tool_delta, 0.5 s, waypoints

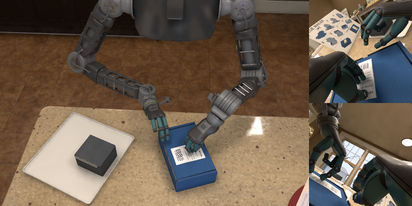R 15 1033 773, 20 53 -82, 12 -85 -52, 23, tips 15 28 124, 24 66 125, 6 66 125, -10 40 66. L 132 1056 746, -5 100 -4, 84 6 53, 20, tips 14 -29 124, 24 -64 126, 6 -64 125, -10 -40 66. Base. Camera 1150, -1 74 68, 100 2 0

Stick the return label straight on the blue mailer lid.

R433534448500500500529t500485500i500514500m500515500r500500500 L475497500496500500501t501500500i500500500m500500500r500500500 B500500500
